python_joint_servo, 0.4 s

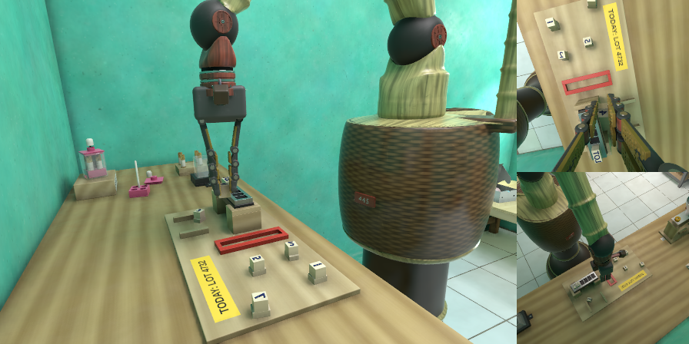R joints 6 19 28 100 1 32 105, 558 -52 127, 1 0 -100, 93 -36 1, 18. Torso joints 266. Camera 811 464 295, -52 -81 -26, -83 55 -4
arm.servo_j([0.103, 0.325, 0.494, 1.751, 0.013, 0.554, 1.829])
arm.gripper.move(0.018)
torso.move(0.266)

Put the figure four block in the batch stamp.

arm.servo_j([0.255, 0.250, 0.521, 1.843, 0.003, 0.526, 1.532])
arm.gripper.move(0.000)
